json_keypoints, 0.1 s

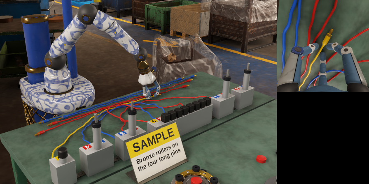R 392 383 16, 5 26 -96, 99 -15 1, 23, tips 0 -22 147, 17 10 147, -15 8 145. Base. Camera 1654 -671 764, -73 56 -40, 61 79 -1
{"arm": {"points": [386.1, 351.6, 132.1, 370.8, 386.1, 16.1, 413.5, 379.4, 16.5], "thumb": [0.0, -22.2, 147.4], "index": [17.3, 9.7, 146.6], "middle": [-14.6, 8.2, 144.9]}, "base": [0.0, 0.0, 0.000]}

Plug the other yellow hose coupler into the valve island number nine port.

{"arm": {"points": [385.7, 352.9, 128.9, 368.2, 388.2, 13.2, 414.5, 381.1, 13.5], "thumb": [0.0, -23.9, 148.0], "index": [17.3, 9.6, 146.6], "middle": [-18.5, 10.4, 147.9]}, "base": [0.0, 0.1, 0.000]}
